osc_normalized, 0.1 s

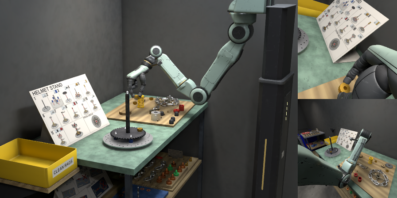R 587 202 139, -9 15 -98, 67 74 5, 9, tips 20 36 148, 22 75 150, 8 54 76, -14 52 67. Camera -607 2163 763, 48 -84 -27, -87 -49 0

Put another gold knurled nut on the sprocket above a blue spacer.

[-0.048, 0.146, -0.015, -0.009, -0.019, 0.104, 1.00, 0.000, 0.000, 0.000, 0.000, 0.000, 0.000, 0.000, 0.000, 0.000, 0.000, 0.000, 0.000]
